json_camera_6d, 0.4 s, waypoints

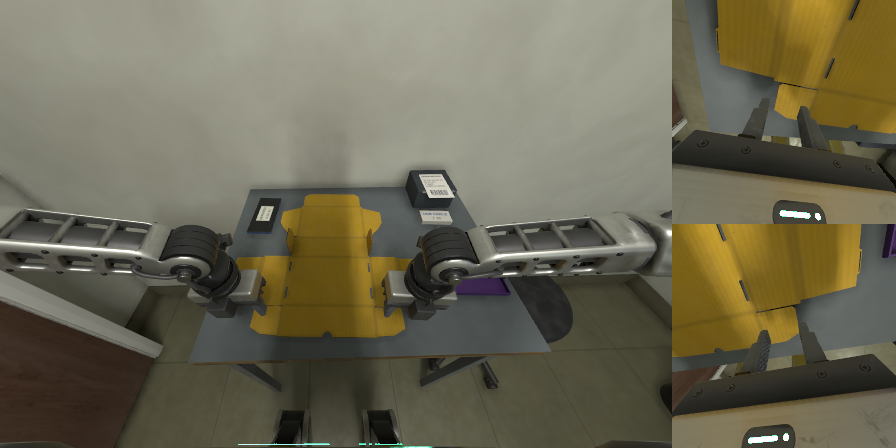R 132 181 464, -11 67 74, 99 8 7, 40. L -178 178 466, 11 66 74, 99 -6 -9, 40. Base. Head 0 48. Camera 1311, 0 -67 -74
{"right": {"position": [0.132, 0.181, 0.464], "rotation": [0.015, -0.741, 0.671, 0.994, 0.082, 0.069], "gripper": 0.040}, "left": {"position": [-0.178, 0.178, 0.466], "rotation": [0.010, -0.745, 0.667, 0.994, -0.063, -0.085], "gripper": 0.040}, "base": [0.000, 0.000, 0.000], "head": [-0.001, 0.837]}

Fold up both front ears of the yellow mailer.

{"right": {"position": [0.133, 0.184, 0.467], "rotation": [0.014, -0.739, 0.674, 0.994, 0.082, 0.069], "gripper": 0.040}, "left": {"position": [-0.176, 0.181, 0.470], "rotation": [0.011, -0.743, 0.669, 0.994, -0.063, -0.086], "gripper": 0.040}, "base": [0.000, 0.000, 0.000], "head": [-0.001, 0.836]}
